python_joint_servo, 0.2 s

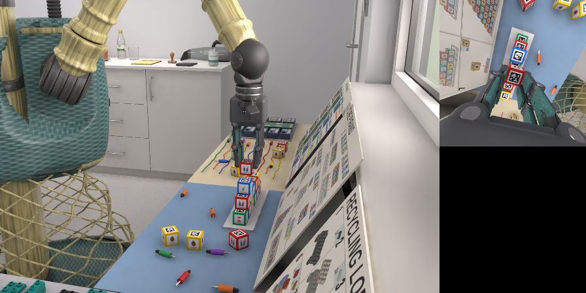R joints 151 12 -51 114 23 -40 -125, 474 -666 836, 0 -1 -100, -85 53 0, 29. Torso joints 432. Base. Camera 111 -1584 1168, 29 91 -29, 95 -30 0
arm.servo_j([2.636, 0.205, -0.882, 1.993, 0.402, -0.704, -2.190])
arm.gripper.move(0.029)
torso.move(0.432)
base.move(0.000, 0.000, 0.000)

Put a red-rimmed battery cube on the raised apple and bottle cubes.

arm.servo_j([2.636, 0.206, -0.883, 1.993, 0.401, -0.704, -2.191])
arm.gripper.move(0.021)
